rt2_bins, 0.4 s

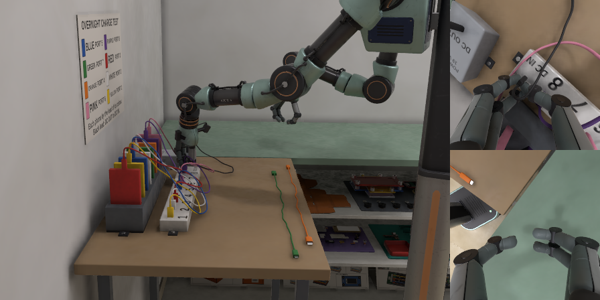R 448 -239 982, 10 5 -99, 91 -41 7, 22, tips 0 -20 129, 12 19 130, -12 19 130. L 640 187 913, 23 -23 -95, -83 46 -31, 0, tips 0 1 142, 12 -14 147, -12 3 143. Base. Camera -129 1534 1398, 41 -87 -27, -91 -42 1

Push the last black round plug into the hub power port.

0 128 128 128 128 128 128 210 128 128 128 128 128 128 128 128 128 128 128 128 128 128 128 214 128 157 140 128 105 137 128 103 137 128 128 128
